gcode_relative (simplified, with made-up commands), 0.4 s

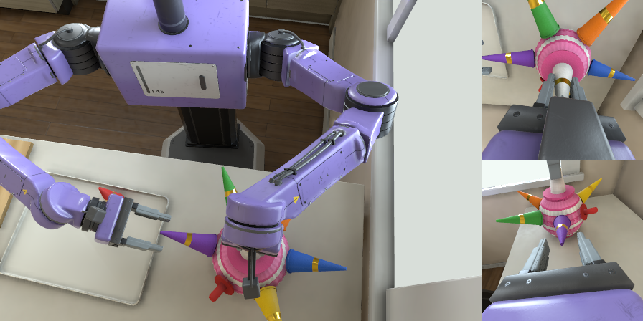R 500 2 151, 14 92 -38, 99 -13 6, 56. L 527 196 217, 1 0 -100, 18 98 1, 33. Base. Camera 642 190 927, -38 -3 -93, -5 100 -1

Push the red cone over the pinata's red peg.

T1 G91 G1 X-24.1 Y-41.1 Z-0.7 A-15.2 B2.2 C-0.2 S52.9
T2 G91 G1 X-0.3 Y-0.4 Z0.6 A-0.1 B0.2 C-14.7 S23.2
